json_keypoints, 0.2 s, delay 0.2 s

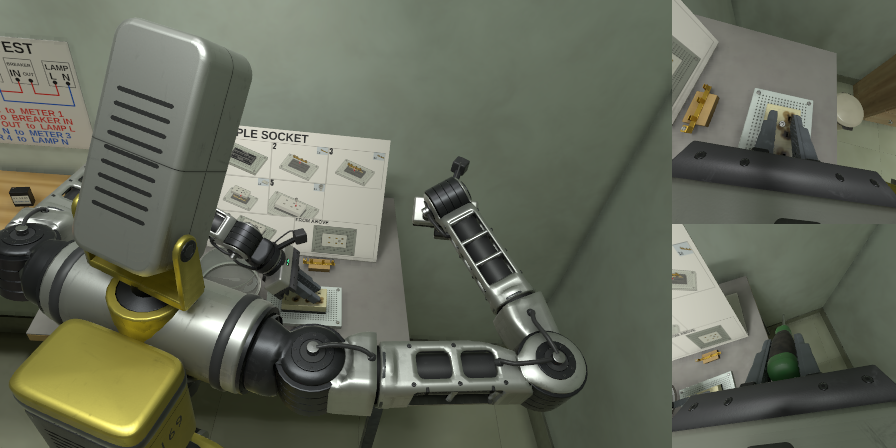R 509 -318 256, 64 -1 -77, 16 -98 14, 29. L 396 -99 54, 24 -67 -70, -94 -33 0, 20. Base. Camera -283 -329 925, 71 21 -68, 35 -93 8
{"right": {"points": [432.1, -317.7, 348.1, 505.1, -294.6, 252.5, 512.8, -342.3, 259.3]}, "left": {"points": [367.6, -18.5, 139.0, 377.1, -105.4, 54.5, 414.6, -92.1, 54.4]}, "base": [0.0, 0.0, 0.000]}

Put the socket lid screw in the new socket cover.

{"right": {"points": [431.8, -317.6, 347.8, 507.2, -308.6, 254.3, 510.3, -328.1, 257.1]}, "left": {"points": [368.5, -18.9, 140.5, 387.7, -101.9, 55.4, 406.5, -95.3, 55.5]}}
